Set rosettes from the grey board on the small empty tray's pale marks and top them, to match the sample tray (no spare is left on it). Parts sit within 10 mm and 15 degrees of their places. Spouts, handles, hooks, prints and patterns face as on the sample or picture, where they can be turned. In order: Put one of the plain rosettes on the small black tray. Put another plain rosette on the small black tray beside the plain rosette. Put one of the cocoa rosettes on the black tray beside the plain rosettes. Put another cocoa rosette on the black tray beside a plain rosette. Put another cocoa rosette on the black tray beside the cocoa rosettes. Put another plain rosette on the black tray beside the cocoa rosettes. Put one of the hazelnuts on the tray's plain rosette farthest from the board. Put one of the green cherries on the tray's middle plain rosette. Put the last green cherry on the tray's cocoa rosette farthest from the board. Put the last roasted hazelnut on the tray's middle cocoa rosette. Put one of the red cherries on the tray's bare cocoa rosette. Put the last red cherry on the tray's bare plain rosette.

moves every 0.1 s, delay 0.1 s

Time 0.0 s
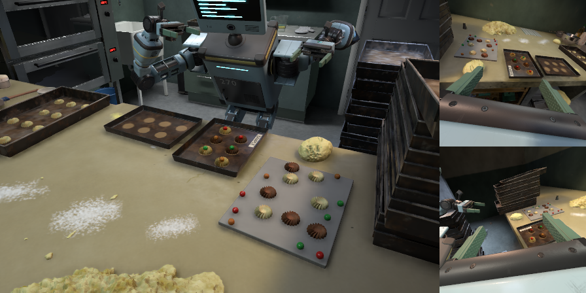C531 R468557565574507434434494425110e402622625 L580580539437530428425500566110e657577642

hold
R500498500 L500498500e499496502
R500494501e498492503 L501493500e496486505
R501488501e498486505 L501488501e496480505
R500482501e498480506 L500484501e498477503
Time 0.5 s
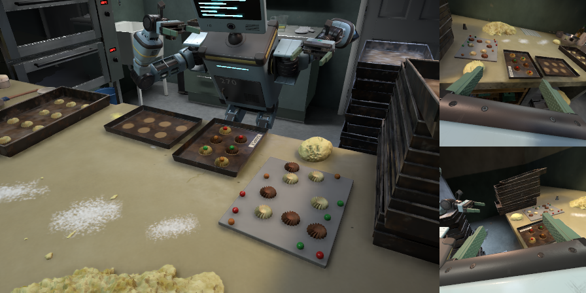C531 R468554565575507434434494425110e401619626 L580577539437530428425500566110e656572644

R500479501e499477505 L500479501e500476502
R500476500e499474504 L500475500499500500500e500476501
R500476500499500500500e500475503 L500476500e501477500
R500477500e500476503 L500477500e501477500
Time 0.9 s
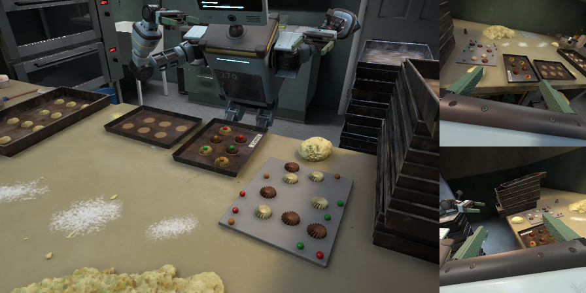C531 R468544565574506434434494425110e401608628 L580567540437529428425500566110e656561644

R500479500500500500500e500477503 L500478500e501478500
R500481500e501479503 L500481500e501479500
R500480500e501479503 L500481500e501479500
R500480500e501479503 L500481500e501478500
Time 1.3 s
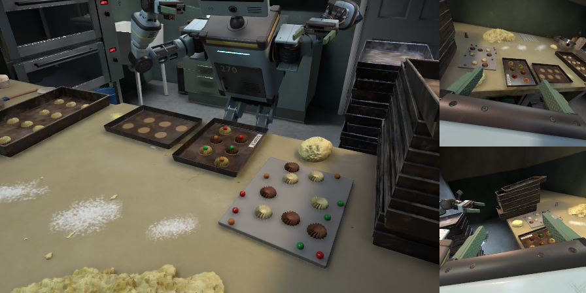C531 R469534566575506434434494425110e401598629 L580557540437529428425500566110e656551644

R500480501e501478504 L500479500e501478500
R500481501e500479504 L500480500e501478500
R500482500e501480504 L500482501e501479501
R500481500e501479504 L500481501e502478501
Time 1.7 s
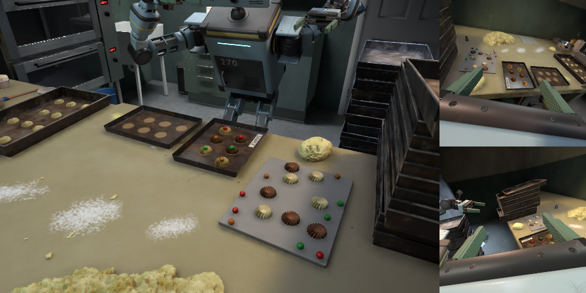C531 R469526566575506434434494425110e401589631 L580549540437529428425500566110e656542644

R500479500e501478505 L500480500e502476500
R500479500e501477505 L500479500e501475500
R500481500e502479505 L500480500e501475501
R500481501e502479506 L500481500e502475500
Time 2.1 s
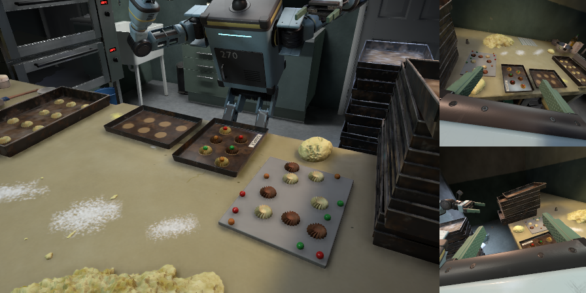C531 R469517566575506434434494425110e402579633 L580539540437529428425500566110e657531644

R500481500e502479507 L500482500e502473500
R500482499e502479508 L500482500e502471500
R500486498e503481510 L500485499e502469499
R499492498e503485510 L499490498e502471497
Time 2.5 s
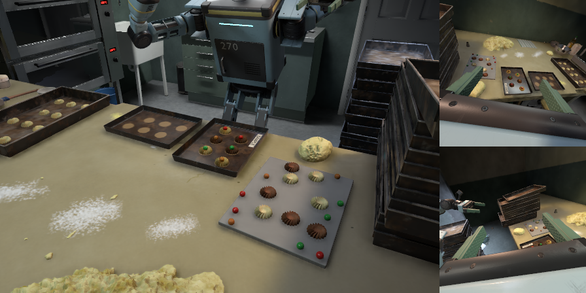C531 R469509566575506434434494425110e403570636 L580532540437529428425500566110e658518644

R498498498501500500500e501493507 L499497498501500500500e500481497
R498502497 L499502498e499493498
hold
R501498501
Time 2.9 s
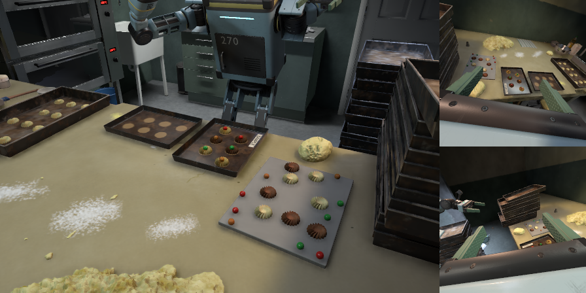C531 R468509564575507434434495425110e403568638 L580532539437530428425500566110e658513643

hold
hold
B503500500
B511499500
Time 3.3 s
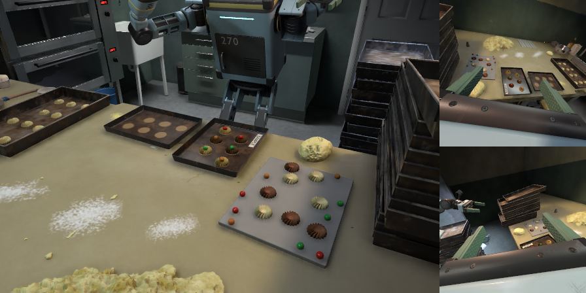C531 R468509565575507434434494425110e403568638 L580531539437529428425500566110e658513642

B522499500
B534498499
B545498499
B553497499
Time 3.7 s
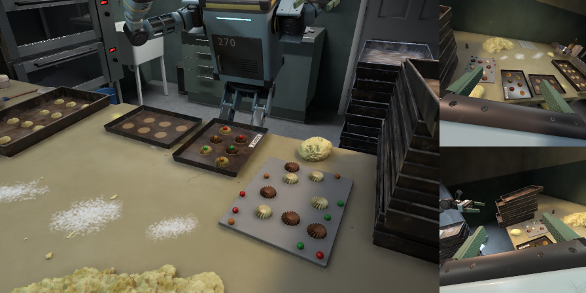C531 R461509553574507433434494425110e396568626 L573531527437529428425500566110e651513630

B559497499
B562497499
B564496499
B564496499
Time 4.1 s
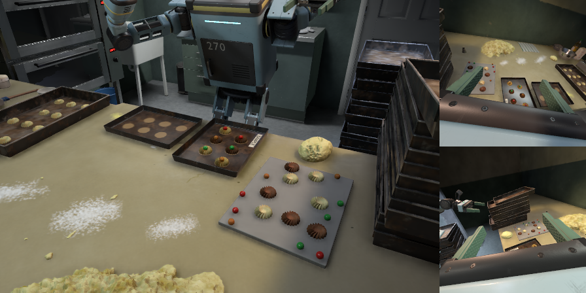C531 R448509529574507433433494426110e383568603 L560531503437529428425500566110e638513606

B560497499
B554497499
B547497499
B538498499
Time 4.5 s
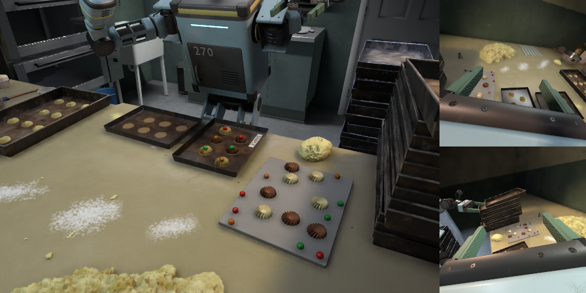C531 R435509507574507433433495426110e371568581 L547531480437530429425500566110e625513584

B528499500
B516499500
hold
hold
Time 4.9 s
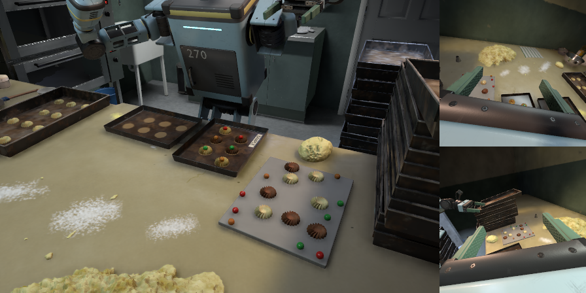C531 R431509500574507433433495426110e367568574 L542532473437530429425500566110e621513577

hold
hold
hold
hold
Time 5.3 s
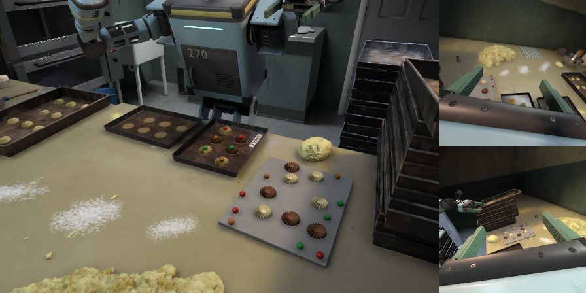C531 R431509501574507433433494426110e367568575 L543531474437530429425500566110e621514577

hold
hold
hold
hold
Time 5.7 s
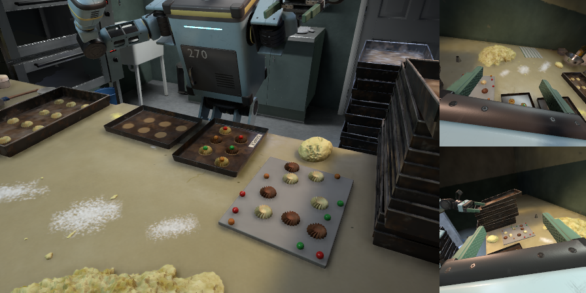C531 R431509501574507433433494426110e367568575 L543531474437529428425500566110e621514577

hold
hold
L501500500499500499500
L501500498498501498500
L501500497497502497500
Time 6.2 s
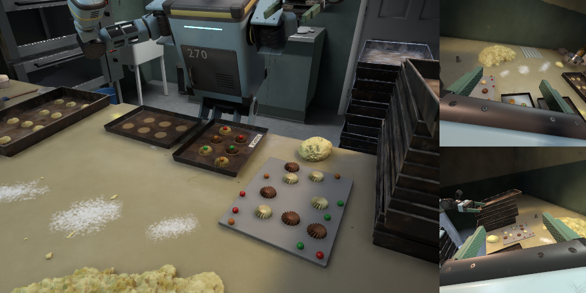C531 R431509501574507433433494426110e367568575 L543531474437529428425501566110e622514577

L502500497496502496500
L503500496495502495500
L504501496495502494500
L504501495494503493500e502502497
